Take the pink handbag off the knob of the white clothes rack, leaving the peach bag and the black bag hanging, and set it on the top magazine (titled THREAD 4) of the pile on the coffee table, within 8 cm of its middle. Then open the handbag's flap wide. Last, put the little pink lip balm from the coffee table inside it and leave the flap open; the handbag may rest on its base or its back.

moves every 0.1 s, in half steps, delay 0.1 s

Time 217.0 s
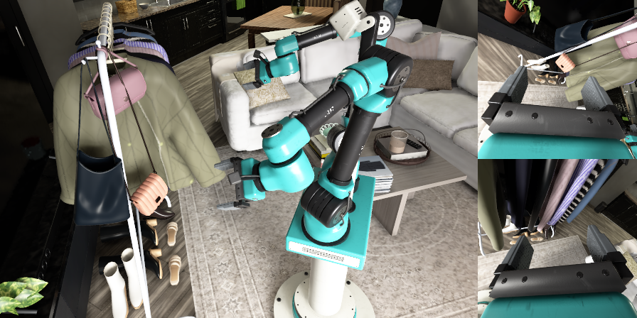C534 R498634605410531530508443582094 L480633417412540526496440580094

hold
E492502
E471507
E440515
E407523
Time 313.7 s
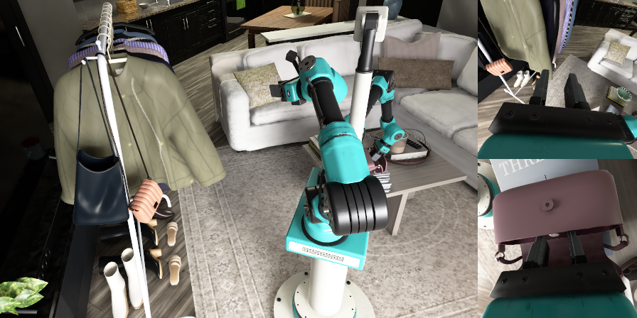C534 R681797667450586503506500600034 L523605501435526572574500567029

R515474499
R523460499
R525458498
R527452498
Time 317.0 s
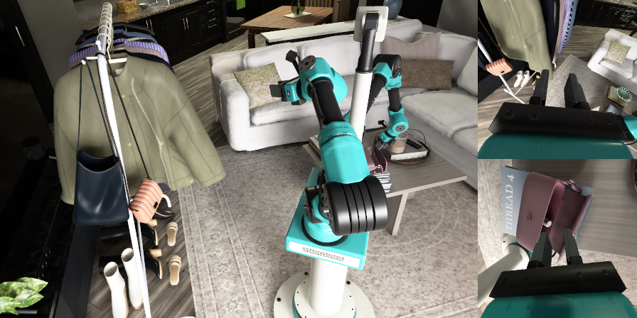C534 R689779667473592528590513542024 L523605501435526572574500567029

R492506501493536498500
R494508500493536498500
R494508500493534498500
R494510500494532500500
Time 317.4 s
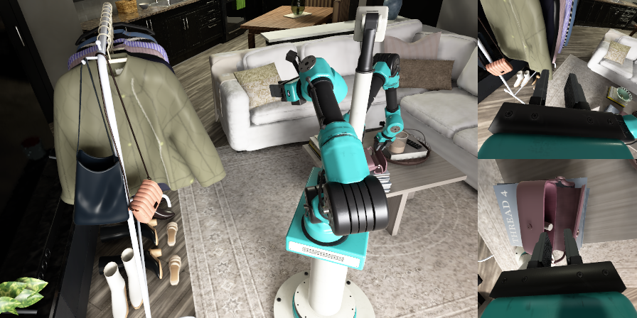C534 R688780667482594529598514516024 L523605501435526572574500567029

R493514498496526499500
R493524498496518499500
R494534500497510499500
R494540502
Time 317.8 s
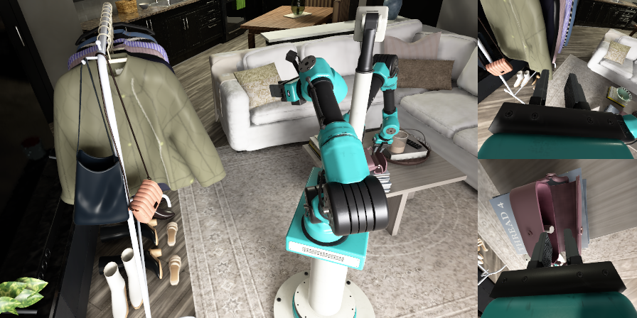C534 R686784667487595528599514499024 L523605501435526572574500567029

R494542502
R494542500
R496536499
R498526501
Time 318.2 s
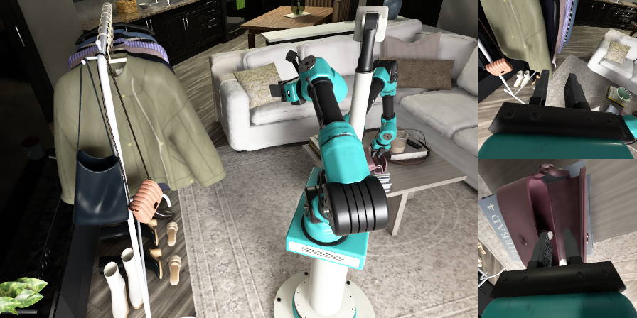C534 R685793667488595528599513498024 L523605501435526572574500567029

hold
R500502500
hold
hold
R498500501500500500540
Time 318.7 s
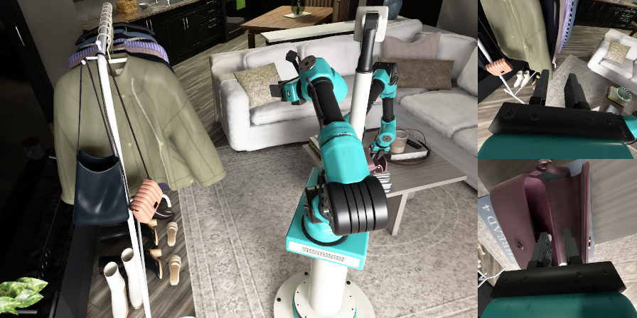C534 R685796667488595528599513498024 L523605501435526572574500567029

R498500501500500500540
R502500499500500500539
R506498500
R510498499
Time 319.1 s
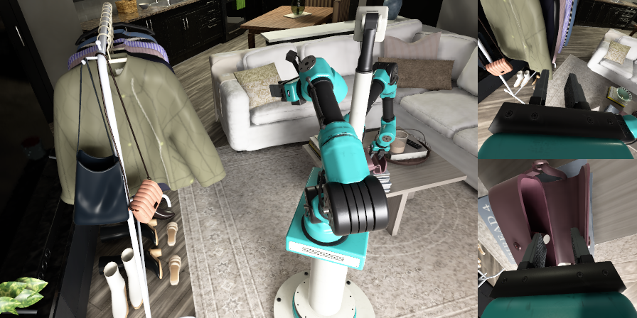C534 R685796667488595528599513498048 L523605501435526572574500567029

R513498500
R511498501
R508498504
hold
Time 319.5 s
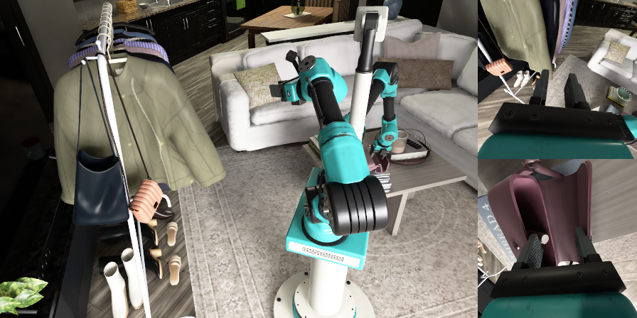C534 R687795667487595527599514498057 L523605501435526572574500567029

hold
hold
hold
hold
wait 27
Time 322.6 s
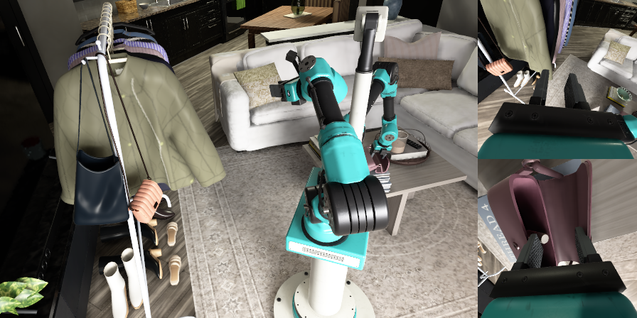C534 R687795667487596527599514498058 L523605501435526572574500567029

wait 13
R503500503504500499490
R503500503504500499490
R501500502504500499490
R500500500502500499490
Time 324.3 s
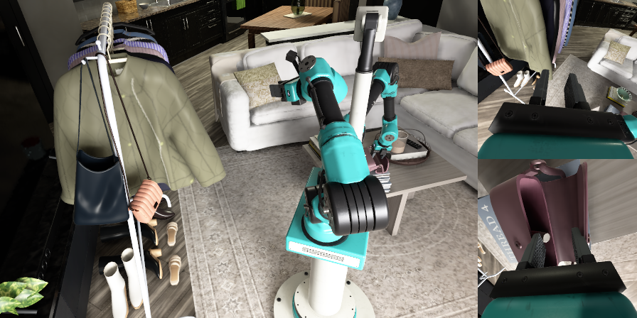C534 R687795667487595528599514498047 L523605501435526572574500567029

R500500500500500500493
hold
hold
R503482495
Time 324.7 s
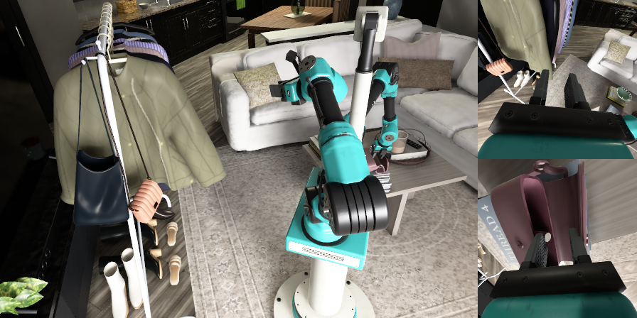C534 R687795667487595528599514498040 L523605501435526572574500567029

R504458488
R505438484
R504430482
R504420482
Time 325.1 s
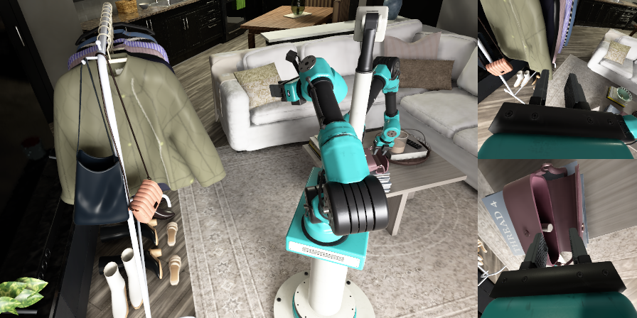C534 R688785665488595528599514498040 L523605501435526572574500567029

R503408482
R500406481500500500500
R498412482
R499428485
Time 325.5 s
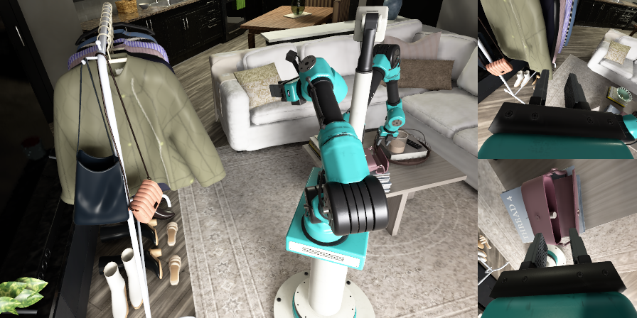C534 R689765661488595528599513498040 L523605501435526572574500567029

R501448491
R501470496
hold
hold
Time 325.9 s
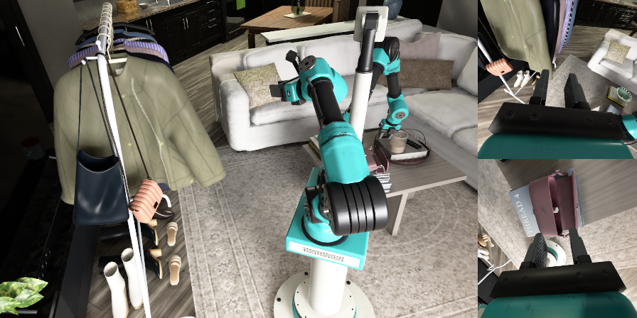C534 R689755659488595528599513498040 L523605501435526572574500567029

hold
R500500500
hold
hold
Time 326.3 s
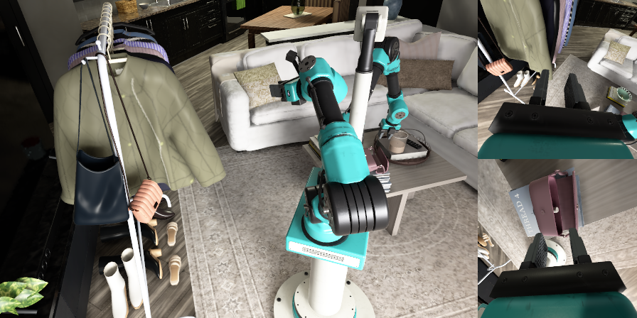C534 R688755659488595528599513498040 L523605501435526572574500567029

hold
hold
hold
hold
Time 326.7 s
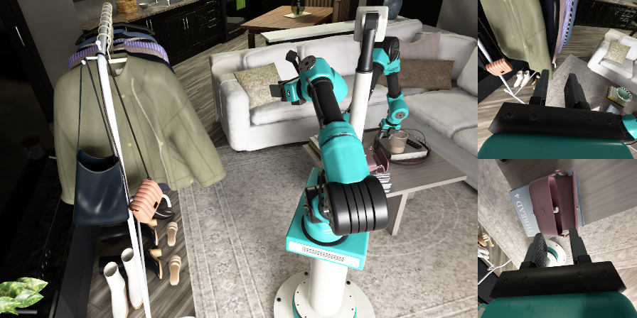C534 R688755659488595528599513498040 L523605501435526572574500567029

done
